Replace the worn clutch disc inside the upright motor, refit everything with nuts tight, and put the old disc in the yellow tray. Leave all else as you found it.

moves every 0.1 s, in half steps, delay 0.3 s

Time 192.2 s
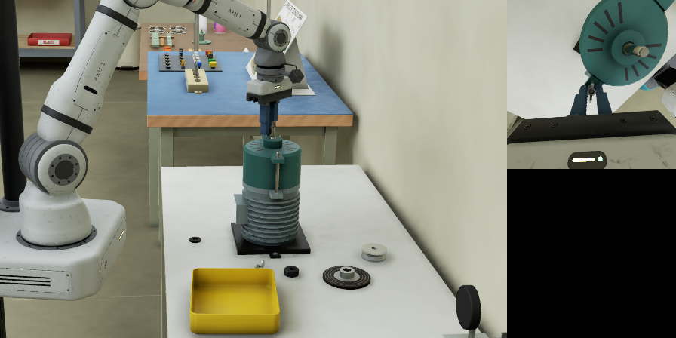C518 R513641736500600500419500442015e442548687

R502502501500618500500
R500502500500618500500
R500502500500610500529
R500502500500572500500
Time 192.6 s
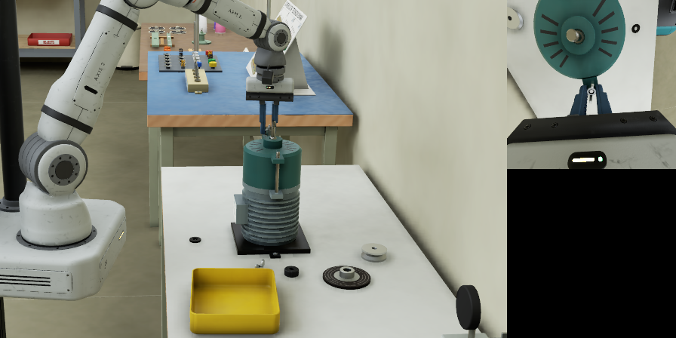C518 R513641736500600500401500510015e442548687

R500502500500530500500
hold
hold
hold
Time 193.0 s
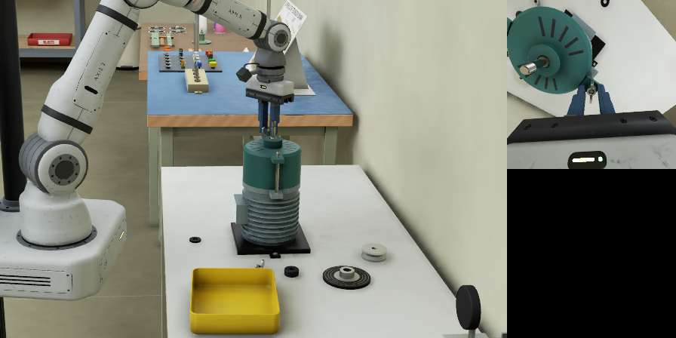C518 R513641736500600500426500567025e442548687

R500500500500492500500
R500500500500454500500
R500500500500412500500
R500500500500390500500
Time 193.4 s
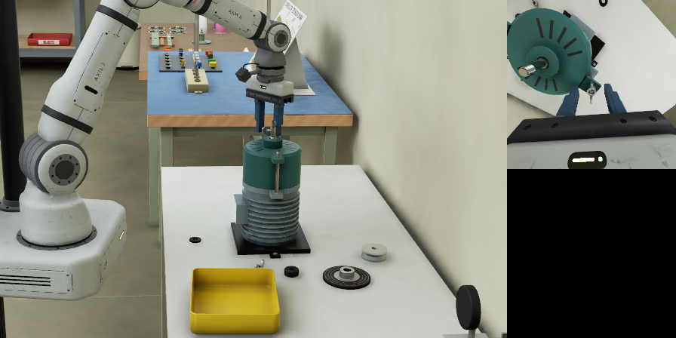C518 R513641736500600500425500566044e442548687

R500498500500384500500
R500498500500384500500
R500498500500384500500
R500500500500384500500
